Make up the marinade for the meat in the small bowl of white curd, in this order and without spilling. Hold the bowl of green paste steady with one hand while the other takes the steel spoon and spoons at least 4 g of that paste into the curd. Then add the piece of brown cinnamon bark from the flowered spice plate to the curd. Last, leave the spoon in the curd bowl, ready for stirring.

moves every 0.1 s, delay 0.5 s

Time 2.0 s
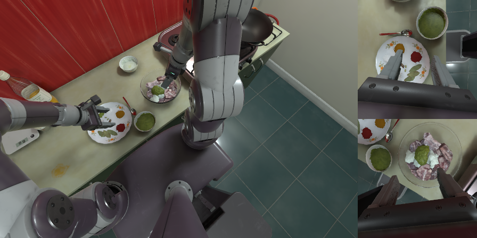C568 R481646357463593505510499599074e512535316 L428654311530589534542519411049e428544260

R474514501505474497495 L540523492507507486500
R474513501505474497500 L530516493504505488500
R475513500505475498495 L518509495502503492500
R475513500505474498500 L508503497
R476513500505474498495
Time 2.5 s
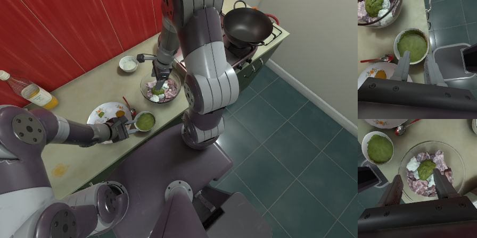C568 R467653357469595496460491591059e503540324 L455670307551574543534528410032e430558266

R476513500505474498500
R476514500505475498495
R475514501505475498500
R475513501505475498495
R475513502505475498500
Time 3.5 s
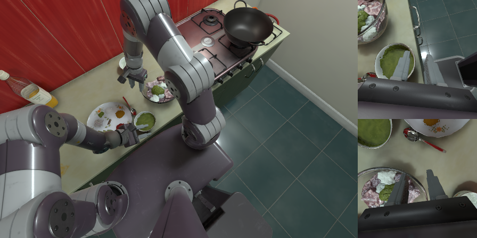C568 R441669359486598490403488520034e479556333 L461674305559568543533527410032e430566270

R475514502505475498500
R476514502505475498500
R477513503505476498500
R480511502504479498500
R486507501503485499500
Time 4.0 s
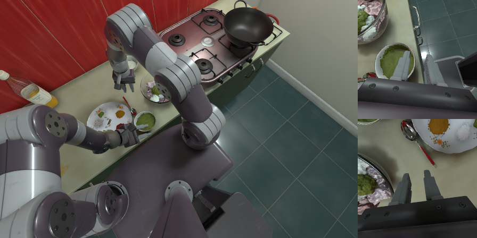C568 R429675360494600493403493477024e468566334 L461674305559568543533527410032e430566270

R492504500502491500497
R497501500
hold
hold
hold
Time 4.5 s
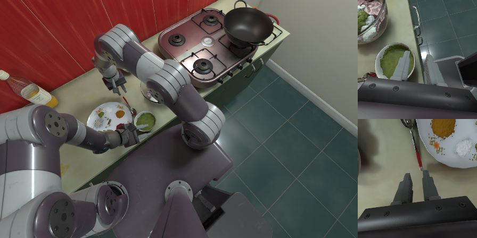C568 R418682361500600499419499442024e460577332 L461674305559568543533527410032e430566270

hold
hold
hold
R501498499 L502499499
hold
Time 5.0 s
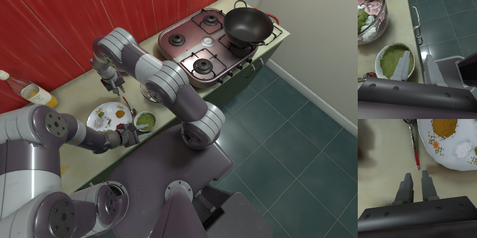C568 R417682361500600500421500439021e459578332 L461674305559568543533527410032e430566270

hold
R501499499
hold
L501500499500500500497
R501503499 L501502500500500500497
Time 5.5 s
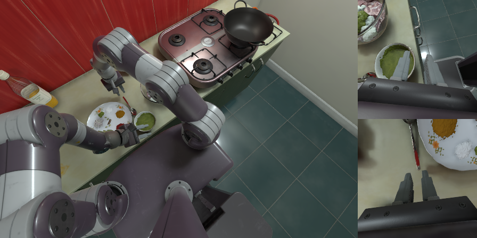C568 R417682361500600500421500439021e459577332 L462674305559568543533527410032e430566270

R501508498 L501505502
R502515496500501500500 L500510504
R502519495 L499513505
R503521495500501500500 L499514504
R503518495501501500500 L500513503
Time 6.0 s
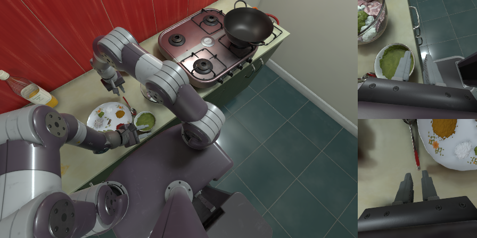C568 R417683361500600500421500439021e459578332 L462674305559568543533527410029e430567271

R505514494 L500512503
R505511493 L500511502
R505508493 L499508501
R506507493 L499505501
R505504494
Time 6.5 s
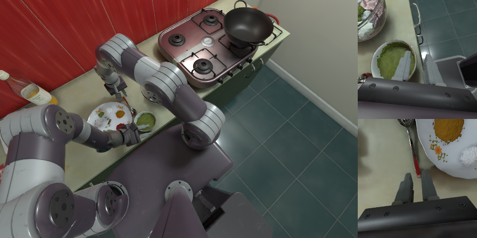C569 R418693359500600500420500440021e457584332 L461682308560568543533527410029e429573274

R503503495
R502501497
hold
hold
R501499498499500500496 L501500499500500500496
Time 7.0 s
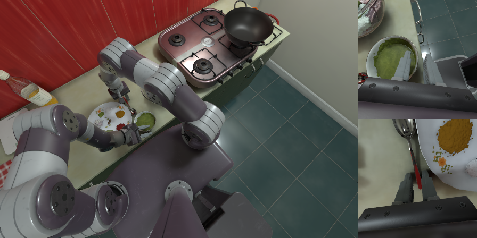C568 R420697356500600500420500441021e457585332 L461685309559568543533527410029e429577276

R501498498
R501498499500500500496 L501499499500500500496
R501498500500500500496
R501499500500500500496 L500499500501500500496
R500499500500500500497
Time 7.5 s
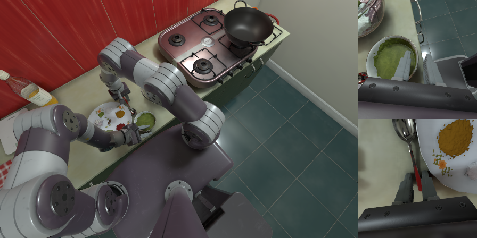C568 R421697355500600500420500441020e457585332 L461685309559568543533527410026e429577276

R500499499500500500497 L501500499500500500496
R501499499
R501499499500500500497 L501499499500500500496
hold
L500499499500500500497
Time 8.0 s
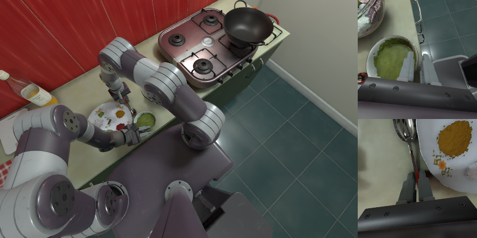C568 R420697355500600500420500441009e457585332 L461685309559568543533528410013e429577276

hold
L501500500500500500497
L501500500
hold
L500500499500500500506
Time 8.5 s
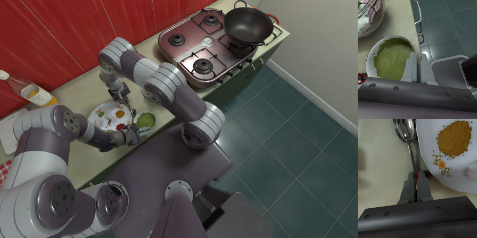C568 R420697355500600500420500441008e457585332 L461685309560568543533528410004e429577276

hold
hold
hold
hold
R502497501
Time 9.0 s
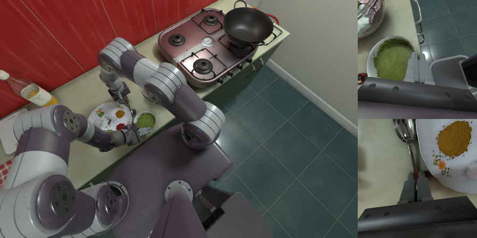C568 R420697355500600500420500441008e457585332 L461685309560568543533528410003e429577276

R503494502
R503489504
R502484505501501500500
R503480506502505500500
R506479505503511499500
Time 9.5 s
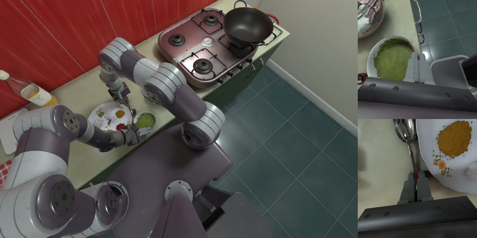C568 R421696356500600500420500441008e457584332 L461685309560568543533528410004e428577276

R512480503504517499500
R518482500506522499500
R521483497507525499500
R523482495507526499500
R524482493507527498500
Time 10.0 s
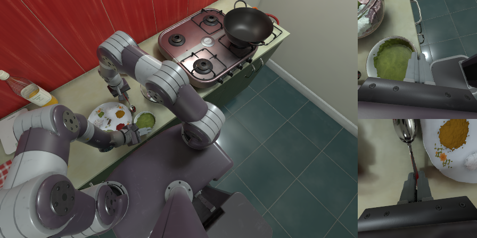C568 R422689358500600502415501447008e459578332 L461685309560568543533528410004e428577276

R524483491507527498500
R524482489508527498500
R524482486508527498500
R524482484507527499500
R523483482507527499500
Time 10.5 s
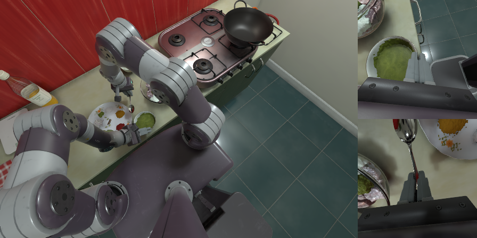C568 R433680357505599513401506488008e464566327 L461685309560568543533528410004e428577276

R522483480507527498500
R522483477507527498500
R521484476507527498500
R521486474507527498500
R525492473506527496500
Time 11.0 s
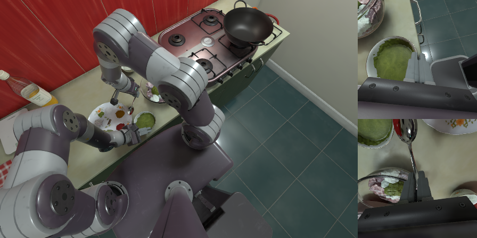C568 R445671350515597521407506537008e470557319 L461685309560568543533528410004e428577276

R529499473505527495500
R533506474504527493500
R535511474504526491500
R535513474503525491500
R531512476503523492500
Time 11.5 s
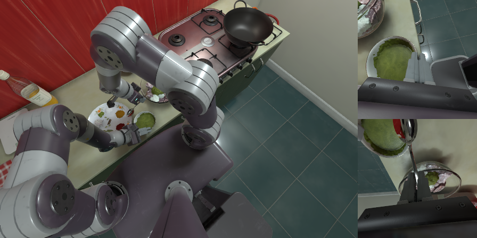C568 R457664338529593523435501576008e473551310 L461685309560568543533528410004e428577277

R523509481502518494500
R515506487501512496500
R507503493500506498500
hold
hold
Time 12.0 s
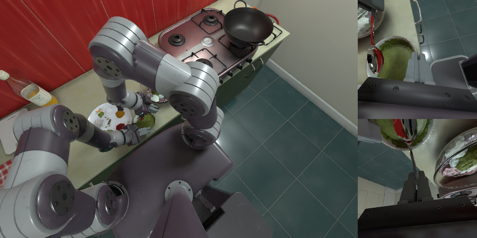C568 R475669324551585511479500598008e471556309 L461685309560568543533528410004e428577276

hold
R500503500
R499506500500500499500
R499510500501500498500
R498513499
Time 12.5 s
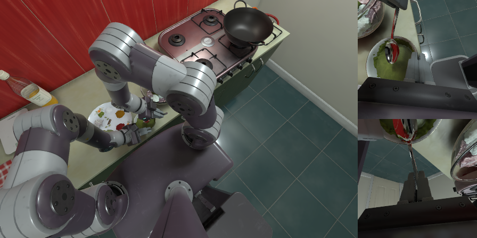C568 R478671322554584507487500599008e469558309 L461685309560568543533528410004e428577276

R498514499500500500500
R497514499500500502500
R496513499499500505500
R496511499499500507500
R497508499500500507500
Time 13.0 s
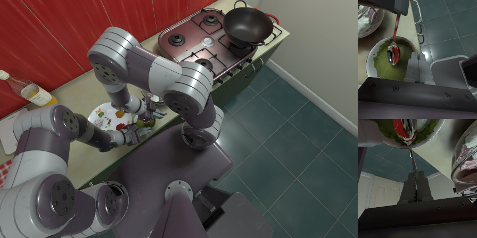C568 R477676322556583507487500599008e466562310 L461685309560568543533528410004e428577276

R498506499500500505516
hold
hold
R500499500
R500499500500500501500
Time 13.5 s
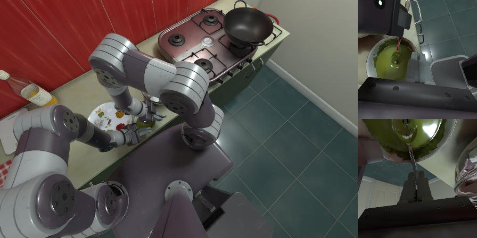C568 R475682322549587507487500599008e465565311 L461685309560568543533528410004e428577276

R500500500500500504500
R501500499499500509500
R501501499498500516500
R501501500497500521500
R502501500497500525500
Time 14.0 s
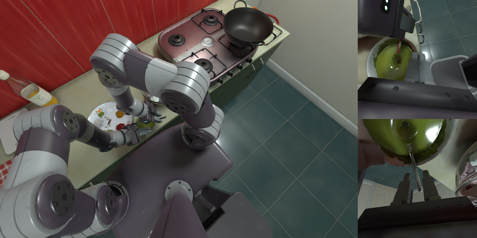C568 R475682322547588506487500599024e465565311 L461685309560568543533528410004e428577276

R501501499497500527500e533488511
R501501500497500527500
R501501501497500526500
R500500501497500526500
R500500500498500525500e519512542 Le500500499
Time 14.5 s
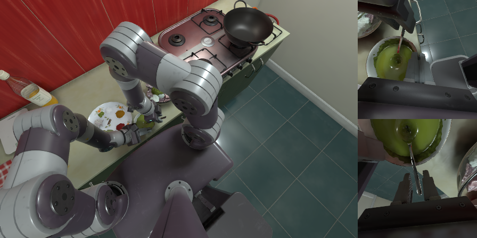C568 R475683322519598502487500599024e476559314 L461685309560568543533528410004e428577276

R500499499498500519500
R500499500499500513500
hold
R500499499500500502500
hold
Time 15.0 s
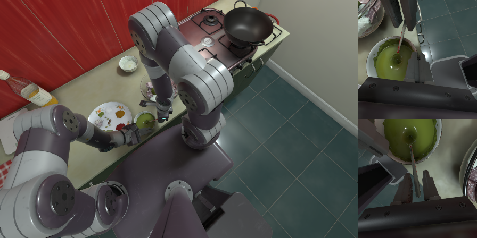C568 R475685322469595496487500599024e488560329 L460686309560568543533528410004e428579276

hold
hold
hold
R500500499
R499501500
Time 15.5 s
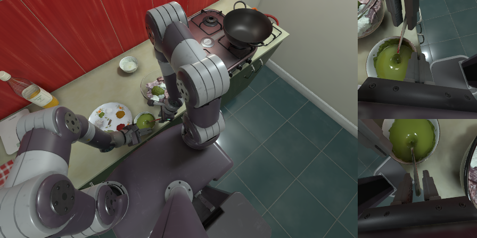C568 R475685322461592495487500599024e492563335 L460686309560568543533528410004e428579276

hold
hold
R501499499
hold
R500499499500500500475
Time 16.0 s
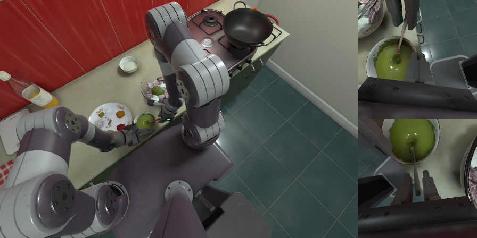C568 R474685322461592495487500599024e492563335 L460686309560568543533528410004e428579276

hold
hold
hold
R500500499500500501500
R499500499500500503500
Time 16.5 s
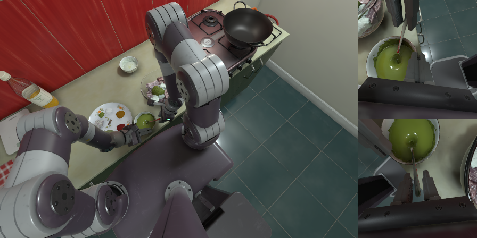C568 R474685322461592495487500599010e492563335 L460686309560568543533528410004e428579276

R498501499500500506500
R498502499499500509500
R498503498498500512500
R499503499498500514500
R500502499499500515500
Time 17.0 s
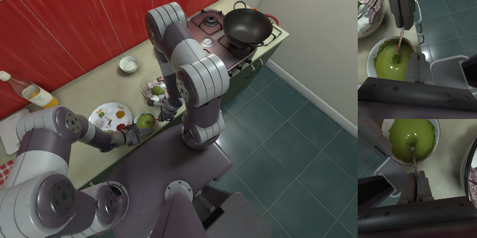C568 R474685322459591495487500599009e492564336 L460686309560568543533528410004e428579276

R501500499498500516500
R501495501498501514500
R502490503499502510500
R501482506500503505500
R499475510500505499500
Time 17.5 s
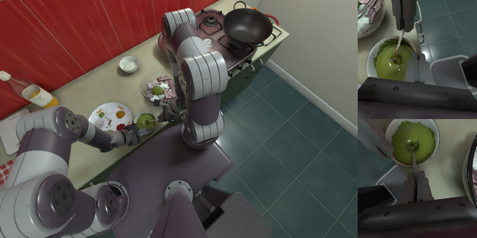C568 R473687322442581492487500599009e503574345 L460686309560568543533528410004e428579276

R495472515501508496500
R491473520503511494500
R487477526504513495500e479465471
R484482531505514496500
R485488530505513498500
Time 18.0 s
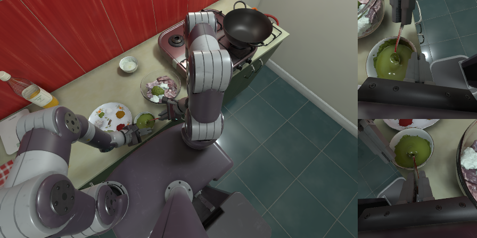C568 R473678326431572495493500600012e513572348 L460686309560568543533528410004e428579276

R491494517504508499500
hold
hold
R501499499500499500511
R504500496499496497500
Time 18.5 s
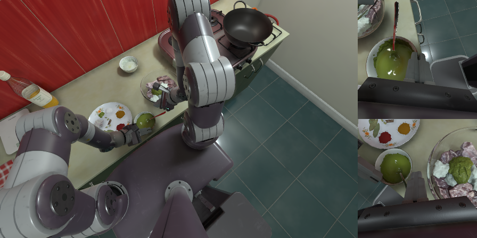C568 R467669339438577514513493599000e503556336 L460686309560568543533528410004e428578276

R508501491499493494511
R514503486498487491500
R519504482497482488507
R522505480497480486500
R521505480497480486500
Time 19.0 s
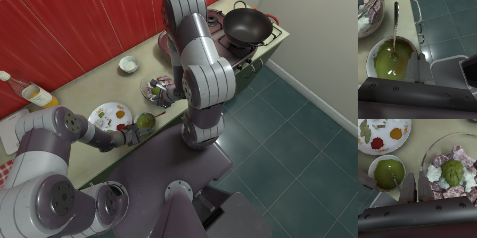C568 R467669339439578515514492599011e502555335 L460686309560568543533528410004e428578276

R514508484497484489500
R507512488498489493500
R500516492
R495517495499498501500
R493517497499500502500
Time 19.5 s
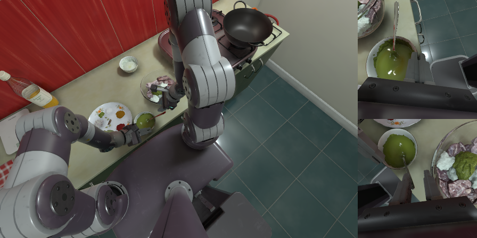C568 R476671331455589495483496598029e503551334 L460686309560568543533528410004e428578276

R493516498499500502500
R495513498
R497509498500500501500
hold
R499500499
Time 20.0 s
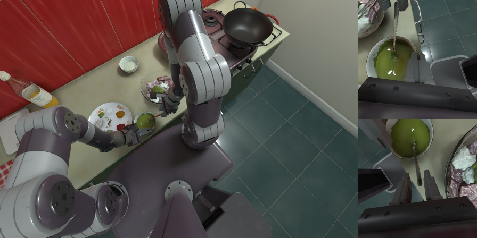C568 R476679327459591488473500596029e499558339 L460686309560568543533528410004e428578276

hold
hold
R500499499500500500471
hold
hold
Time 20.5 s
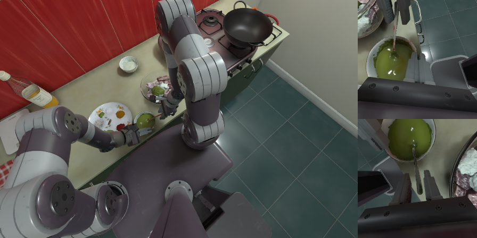C568 R475684327458590488473500596029e497563341 L460686309560568543533528410004e428578276

hold
hold
hold
R500500498500501502500
R499501496500502503500
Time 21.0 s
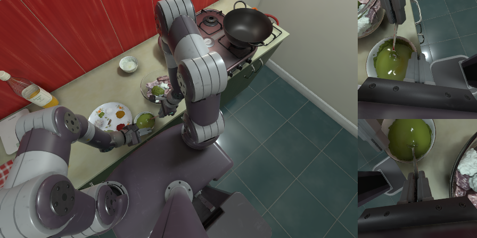C568 R475684327458590488473500596009e497563341 L460686309560568543533528410004e428578276

R498502493499504504500
R497503491499505506500
R497503491498505509500
R497503493498504511500e516519509 Le500500501
R498503495498503513500
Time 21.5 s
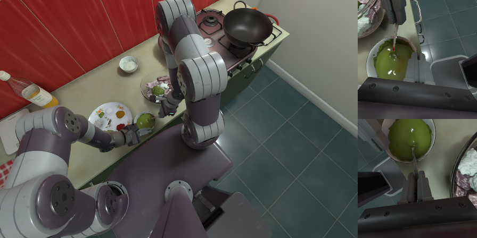C568 R474684326455589488475500597009e498564341 L460686309560568543533528410004e428578276

R500502497497502514500
R501499498497501515500
R502496500498501515500
R502490503499502511500
R501483506499504505500
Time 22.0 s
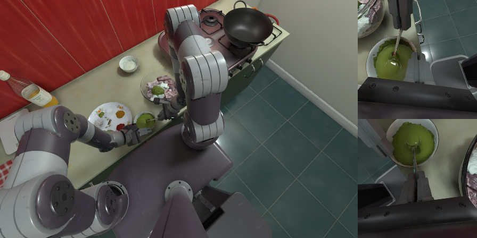C568 R473685323441580489482500598009e504571345 L460685309560568543533528410004e428577276

R498476510500506499500
R496472514501509496500
R492472519502513495500
R488477523504515495500
R483482529505517496500
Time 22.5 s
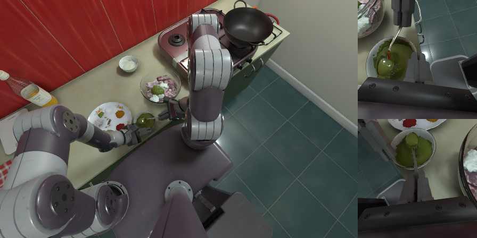C569 R473681324426566489486500599009e517577350 L460685309560568543533528410004e428577276

R481487532506519498500
R479491535507520498500
R478493536508520498500
R477495537507518497500
R478497538507516496500
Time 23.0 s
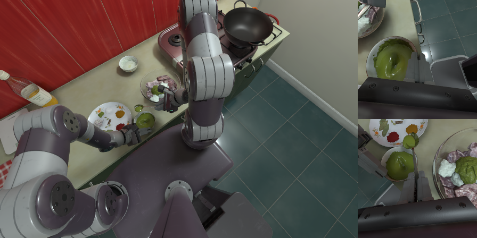C568 R468668337432572512512495599009e507559340 L460685309560568543533528410004e428577276

R478499541507516495500
R478500542507515495500
R478502541507514495500
R478502542507513494500
R479503542507512494500
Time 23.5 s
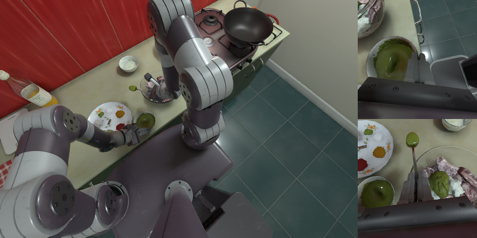C568 R457666355443573539540483590009e492555331 L460685309560568543533528410004e428577276

R480503541507510493500
R484503538507505491500
R489502534506499488500
R495500529505493485500
R498499526504488483500
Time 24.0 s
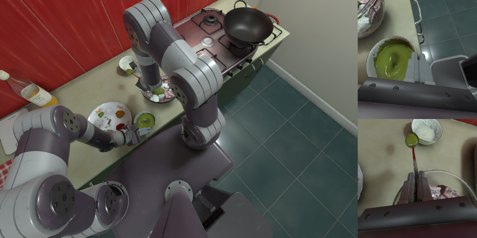C568 R445668379464571561559467574009e480559330 L461685309560568543533528410004e428577276

R499498525503484482500
R499497524503483482500
R498497523503485483500
R497497519503487485500
R497497514502489489500
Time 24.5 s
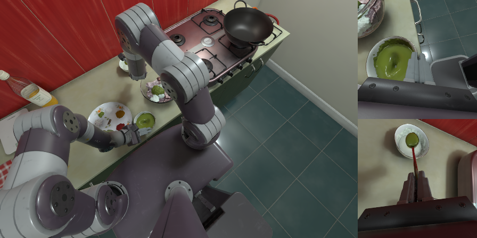C568 R440668394476572565545449573009e475564335 L461685309560568543533528410004e428577276

R498497509502493493500
R499498504501497496500
hold
R500499499500499500500
hold
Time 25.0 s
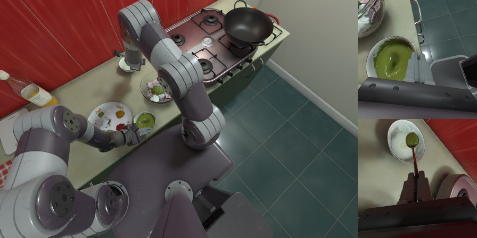C569 R439668405480575563509438578009e475565341 L461685309560568543533528410004e428577276

hold
R500499499
hold
hold
hold
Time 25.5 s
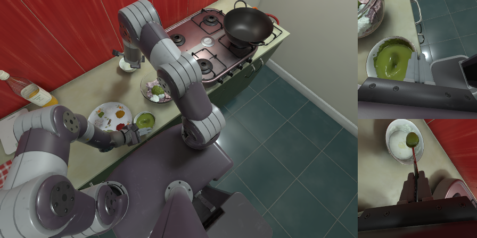C568 R439667407481576562504437578009e475566341 L461685309560568543533528410004e428577276

hold
hold
hold
hold
hold
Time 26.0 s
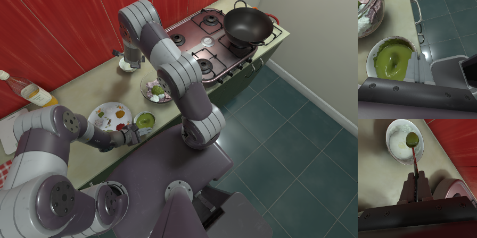C568 R438667407481576562504437578009e475566341 L461685309560568543533528410004e428577276

hold
hold
R500501499502498497500
R499503499504496494500
R497506500507492489500
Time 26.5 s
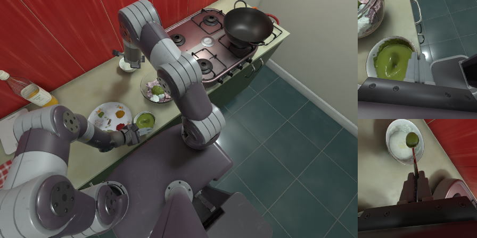C568 R438667407481576562504437578009e475566341 L461685309560568543533528410004e428577276

R495508500508489486500
R495511499508489486500
R495512499508491488500
R497513499506494492500
R498511498504496495500
